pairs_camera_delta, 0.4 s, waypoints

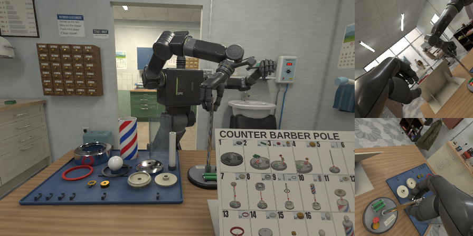R 131 -38 657, -3 97 22, -88 8 -47, 12, tips 16 32 125, 24 59 125, 6 59 125, -10 41 56, -22 41 51. L 464 -225 924, -24 84 -49, 33 55 77, 16, tips 15 -31 124, 21 -62 125, 4 -62 126, -12 -62 122, -28 -65 109. Base. Camera 397, 2 -98 -22

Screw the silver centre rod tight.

R: position x=+0 y=-1 z=+0 rotation rx=+1.1 ry=-53.0 rz=-12.0 grip=+8 thumb thumb_x=-1 thumb_y=-3 thumb_z=+0 index index_x=+0 index_y=+5 index_z=+0 middle middle_x=+0 middle_y=+5 middle_z=+0 ring ring_x=+0 ring_y=-1 ring_z=+6 little little_x=+1 little_y=-2 little_z=+5 | L: position x=-1 y=+0 z=+0 index index_x=+0 index_y=-1 index_z=+0 middle middle_x=+0 middle_y=+0 middle_z=+0 ring ring_x=+0 ring_y=+0 ring_z=+0 little little_x=+0 little_y=+0 little_z=+0 | base forward=+0 left=+0 turn_left=+0.0
